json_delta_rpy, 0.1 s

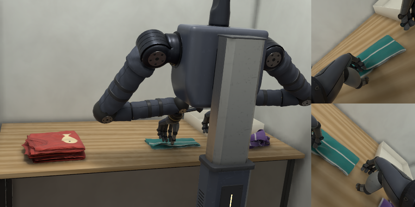R 351 -173 70, -1 5 -100, 100 10 0, 44, tips 15 17 125, 21 76 126, 4 77 125, -13 77 122, -28 79 109. L 333 23 45, 0 -2 -100, -100 -4 0, 23, tips 15 -28 124, 21 -66 125, 4 -66 125, -13 -66 122, -28 -67 109. Base. Camera -1134 630 610, 91 -32 -24, -32 -95 7

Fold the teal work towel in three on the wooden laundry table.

{"left": {"position": {"x": 2.9, "y": 6.9, "z": 1.9}, "rotation": {"roll": 0.0, "pitch": -0.3, "yaw": 0.2}, "grip": 0.22, "thumb": {"thumb_x": 0.0, "thumb_y": -3.2, "thumb_z": -0.5}, "index": {"index_x": 0.0, "index_y": 3.1, "index_z": -0.5}, "middle": {"middle_x": 0.0, "middle_y": 4.2, "middle_z": 0.0}, "ring": {"ring_x": 0.0, "ring_y": 2.4, "ring_z": 0.0}, "little": {"little_x": -0.1, "little_y": 2.5, "little_z": 0.1}}}
